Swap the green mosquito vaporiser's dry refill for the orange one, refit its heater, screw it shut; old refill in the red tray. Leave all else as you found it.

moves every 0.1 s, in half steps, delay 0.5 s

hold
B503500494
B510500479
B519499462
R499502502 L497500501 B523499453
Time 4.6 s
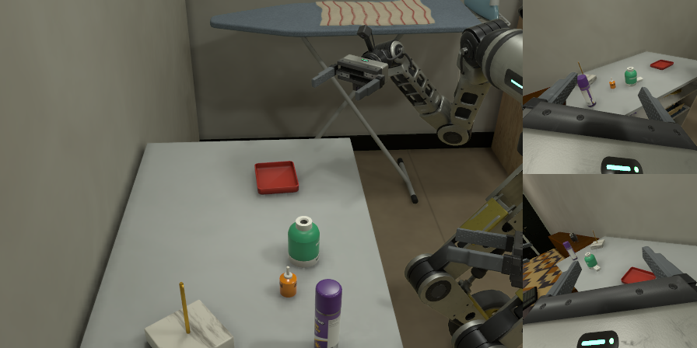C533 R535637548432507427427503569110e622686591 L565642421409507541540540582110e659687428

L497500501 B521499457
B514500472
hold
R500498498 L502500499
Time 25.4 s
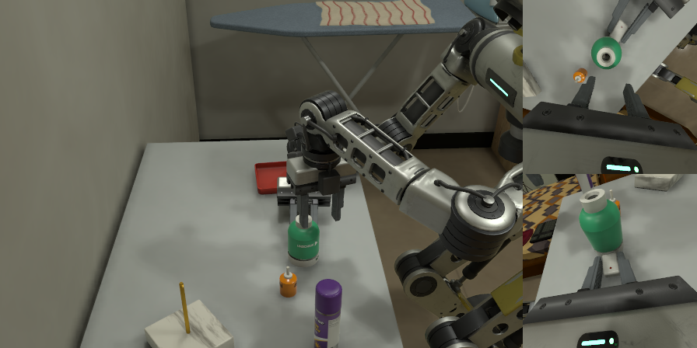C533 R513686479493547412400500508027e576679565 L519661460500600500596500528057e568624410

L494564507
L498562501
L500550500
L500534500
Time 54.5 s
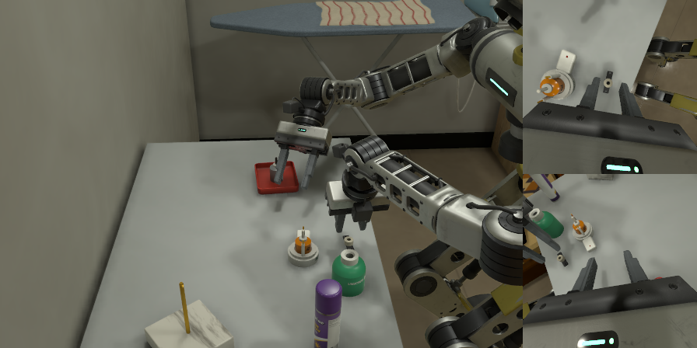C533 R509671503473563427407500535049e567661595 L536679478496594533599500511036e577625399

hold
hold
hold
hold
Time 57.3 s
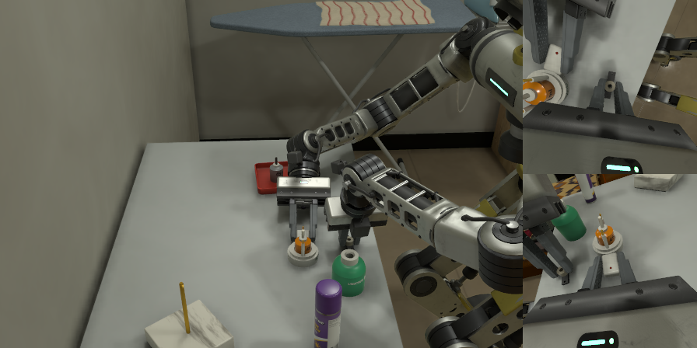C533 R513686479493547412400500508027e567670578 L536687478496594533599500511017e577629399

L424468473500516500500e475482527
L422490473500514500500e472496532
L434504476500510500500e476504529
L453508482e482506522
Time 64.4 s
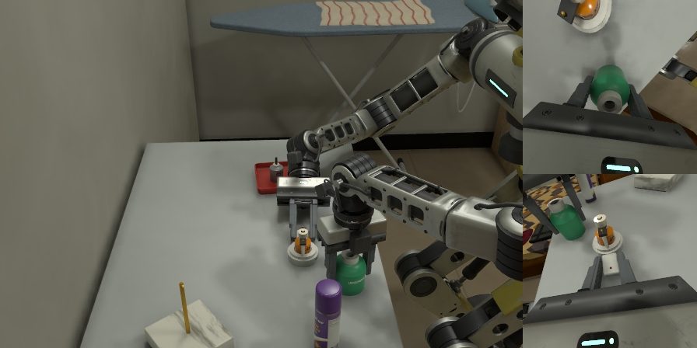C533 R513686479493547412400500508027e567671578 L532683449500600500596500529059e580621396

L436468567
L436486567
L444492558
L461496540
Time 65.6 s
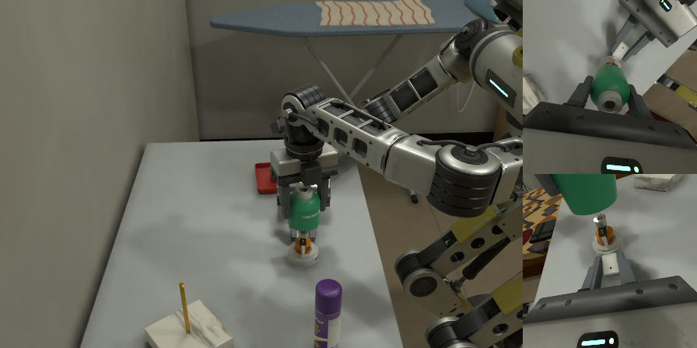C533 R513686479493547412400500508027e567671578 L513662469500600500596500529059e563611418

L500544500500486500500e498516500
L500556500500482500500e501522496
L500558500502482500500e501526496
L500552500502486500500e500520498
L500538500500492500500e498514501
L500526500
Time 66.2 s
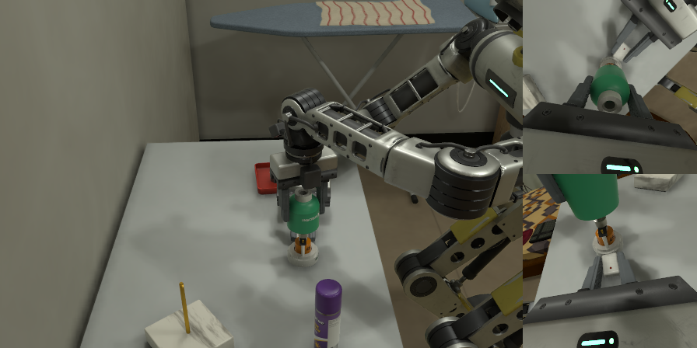C533 R513686479493547412400500508027e567671578 L512664469500600500595500531059e563613418

L500514500
hold
hold
L500504500500526500500
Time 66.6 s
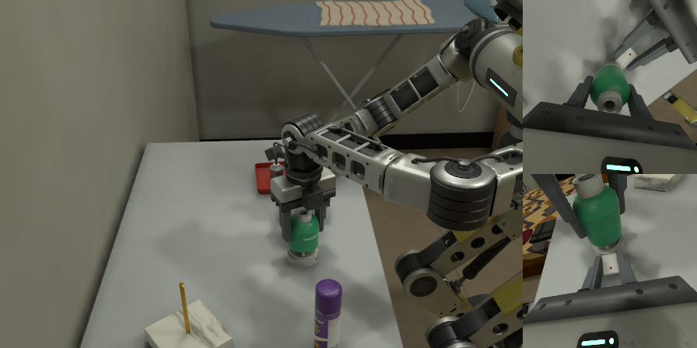C533 R513686479493547412400500508027e567671578 L512675469500600500591500541059e563617417

L500504500500558500500
L500504500500586500500
L500504500500602500500
L498504500500610500500e500498500
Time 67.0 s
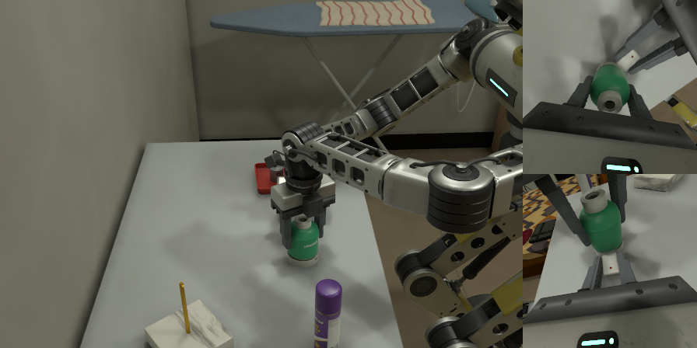C533 R513686479493547412400500508027e567671578 L512679469500600500590500543059e563619418

L498504500500612500500
L498504500500612500500
L500504500500612500500
L500504500500614500500e500498500
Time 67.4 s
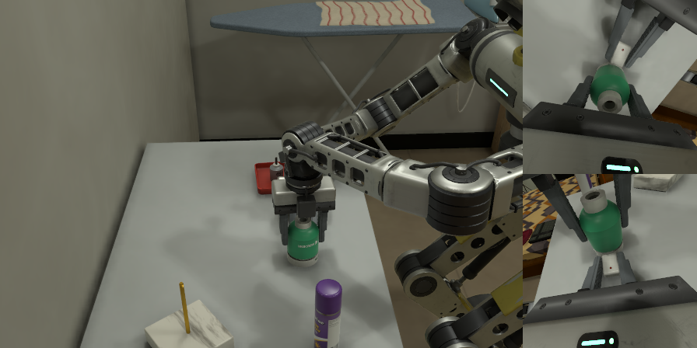C533 R513686479493547412400500508027e567671578 L512679469500600500600500499059e563619417

L498504500500614500500
L498504500500614500500
L498504500500612500500
L500504500500612500500e500500500
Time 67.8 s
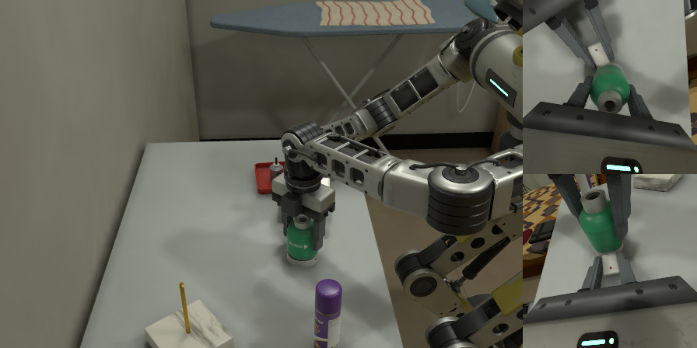C533 R513686479492547412400500508027e567671578 L512679469500600500569500427059e563619418

L500504500500612502500
L500502500500614500500
L500502502500614500500e500496500
L498502501500614500500
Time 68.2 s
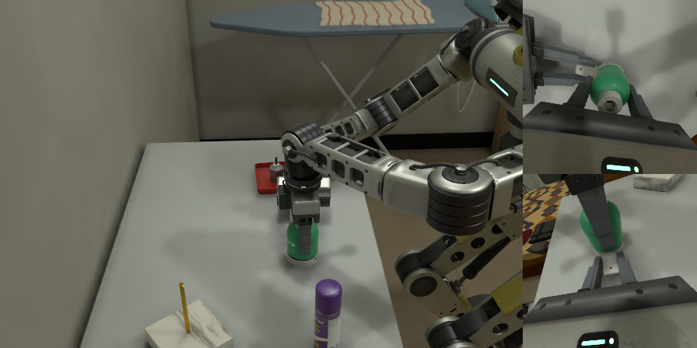C533 R513686479492547412400500508027e567671578 L512679469500600500494500400059e563619418

L500502502500612500500
L500502500500612500500
L500502500500614500500e500500500
L500502500500614500500
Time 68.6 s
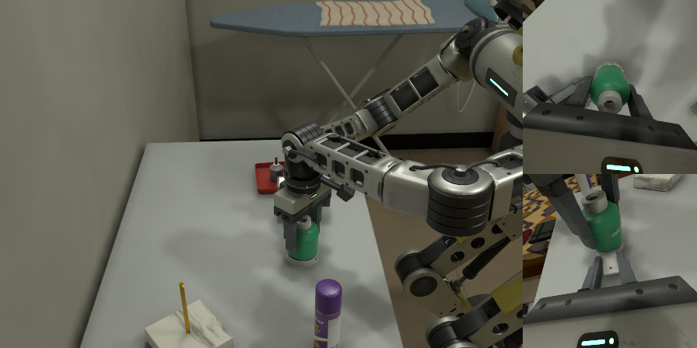C533 R513686479492547412400500508027e568671578 L512679469500600500431500428059e563620417

L500502500500612500500
L500502500500612500500e500500500
L500502500500612500500
L500502500500612500500
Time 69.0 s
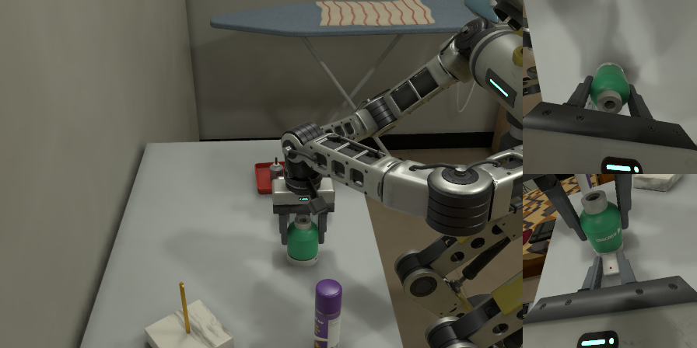C533 R513686479492547412400500508027e567671578 L512679469500600500401500510059e563620418

L500500500500612500500e498496501
L500500500500612500500
L500500500500608500500
L500500500500592500500
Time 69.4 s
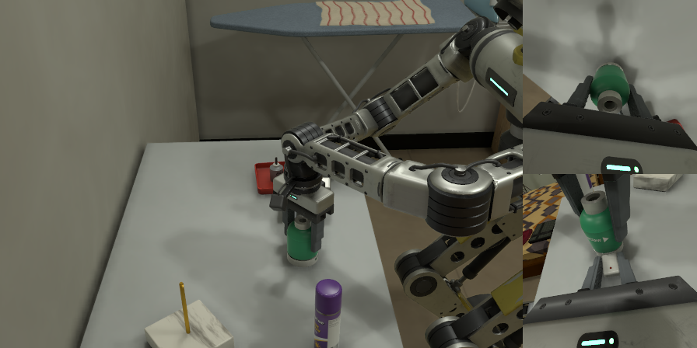C533 R513686479493547412400500508027e568670578 L512679469500600500440500580059e563620418

L500500500500572500511e500496500
L500500500500542500500
hold
hold
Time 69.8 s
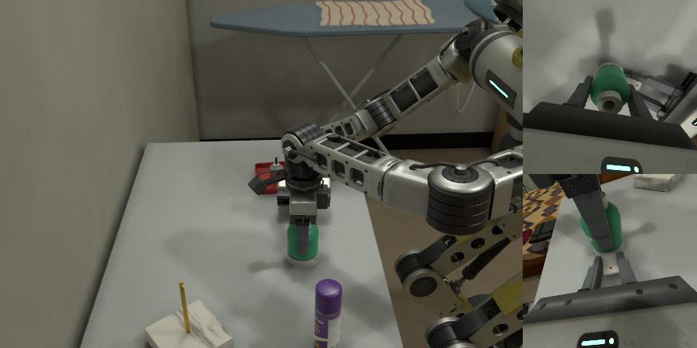C533 R513686479493547412400500508027e567671578 L512679469500600500517500599059e563619418

hold
hold
L500500500500474500500
L500500500500444500500
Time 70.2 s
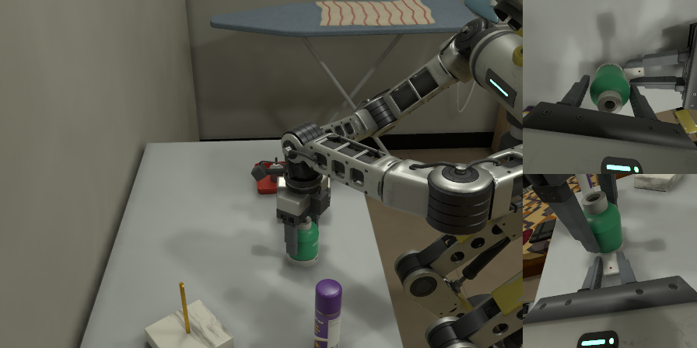C533 R513686479493547412400500508027e567671578 L512679469500600500556500583070e563619417

L500500500500418500500
L500500500500402500500e500500500
L500500500500394500500
L500500500500394500500e500498500
L500502500500394500500
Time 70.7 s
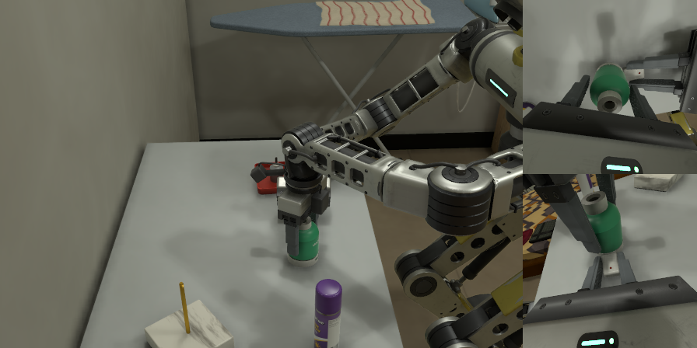C533 R513686479493547412400500508027e567671578 L512679469500600500551500586070e563619418

L500500500500392500500
L500500500500392500500e498496501
L500500500500392500500
L500500500500392500500
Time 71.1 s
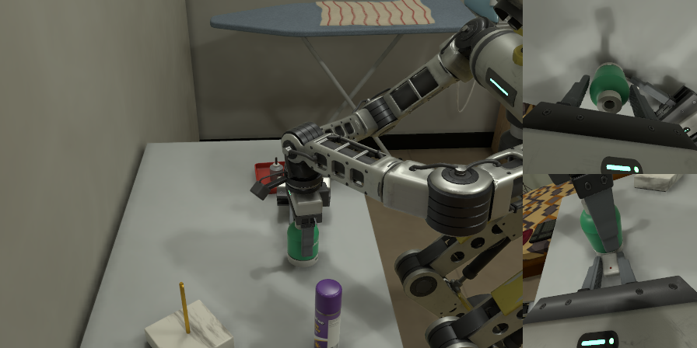C533 R513686479493547412400500508027e567670578 L512679469500600500477500597070e563620418

L500498500500396500500
L500500500500410500500e500494500
L500500500500430500500
L500500500500460500500
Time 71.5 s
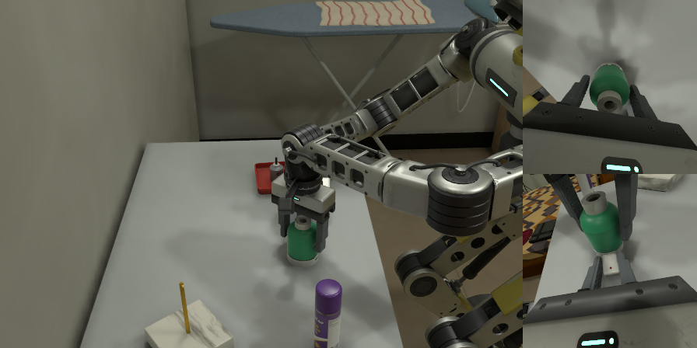C533 R513686479493547412400500508027e567671578 L512680469500600500415500552070e563619417

hold
hold
hold
L500500500500500500481
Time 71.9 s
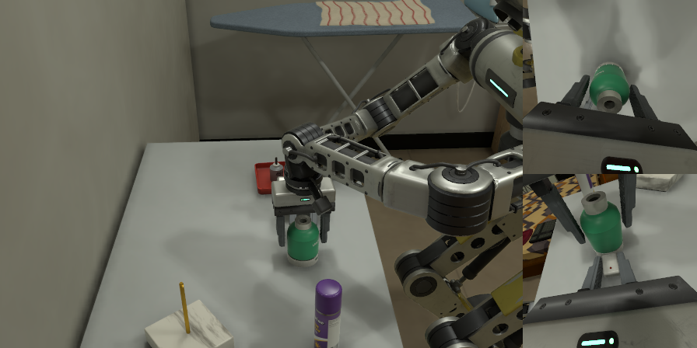C533 R513686479493547412400500508027e567671578 L512679469500600500400500491070e563619417

hold
hold
hold
L500500500500514500500
L500500500500538500500
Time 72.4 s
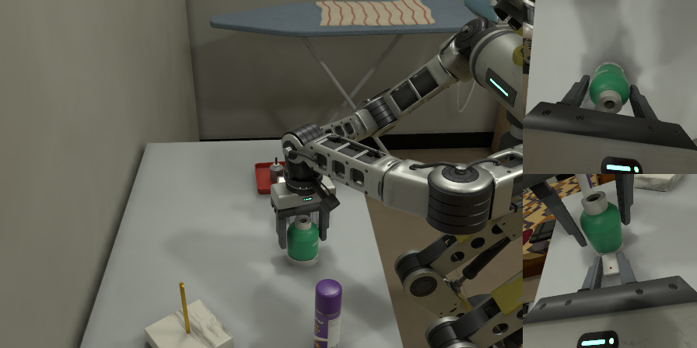C533 R513686479493547412400500508027e567671578 L512679469500600500403500474070e563619417

L500500500500566500500
L500500500500590500500
L500500500500602500500e500498500
L500500500500606500500
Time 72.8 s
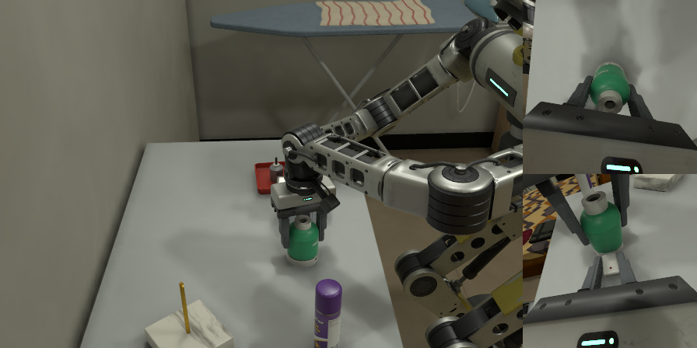C533 R513686479493547412400500508027e567671578 L512679469500600500404500474059e563619417

L500500500500606500500
L500500500500606500500
L500500500500608502500e500494498
L500500500500608502500
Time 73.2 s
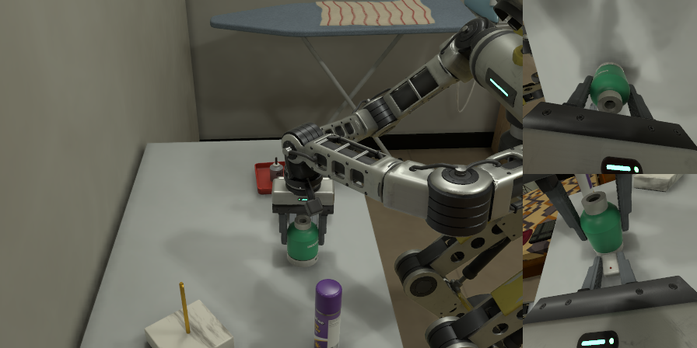C533 R513686479493547412400500508027e567671578 L512680469500600500402500517059e563620417

L498500500500598500500
L498500500500580500500
L500500500500562502500
L500500500500546502500
